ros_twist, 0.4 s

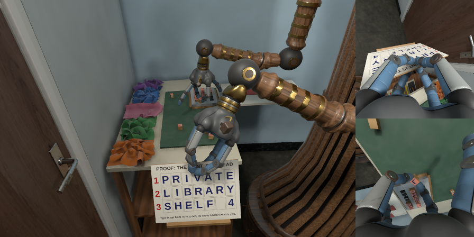R 557 -259 884, 9 -7 -99, 54 -83 11, 19, tips 0 -20 179, 137 0 165, 0 19 179, -137 0 165. L 587 402 1028, 48 43 -76, 58 49 65, 4, tips 0 12 175, 11 0 175, 0 -12 176, -11 -1 176. Base. Camera 575 835 1484, 9 -83 -55, -100 -6 -8

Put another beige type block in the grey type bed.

right_twist: {linear: {x: -0.075, y: -0.173, z: 0.002}, angular: {x: -0.20, y: 0.05, z: 1.17}}
right_gripper: {position: 0.004}
right_thumb: {thumb_x: 0.000, thumb_y: 0.000, thumb_z: 0.000}
right_index: {index_x: 0.000, index_y: 0.000, index_z: 0.000}
right_middle: {middle_x: 0.000, middle_y: 0.000, middle_z: 0.000}
right_ring: {ring_x: 0.000, ring_y: 0.000, ring_z: 0.000}
left_twist: {linear: {x: 0.000, y: 0.000, z: 0.000}, angular: {x: 0.00, y: 0.00, z: 0.00}}
left_gripper: {position: 0.000}
left_thumb: {thumb_x: 0.000, thumb_y: 0.000, thumb_z: 0.000}
left_index: {index_x: 0.000, index_y: 0.000, index_z: 0.000}
left_middle: {middle_x: 0.000, middle_y: 0.000, middle_z: 0.000}
left_ring: {ring_x: 0.000, ring_y: 0.000, ring_z: 0.000}
cmd_vel: {linear: {x: 0.000, y: 0.000}, angular: {z: 0.000}}
